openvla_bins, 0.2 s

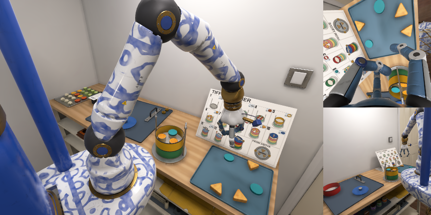R 293 121 665, 23 84 50, -97 24 4, 54, tips 0 23 110, 35 20 147, -36 20 146. Base. Camera 648, 0 -87 -50

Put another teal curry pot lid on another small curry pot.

154 153 117 127 153 138 97 128 129 129 128 128 128 128 128 128 128 128 128
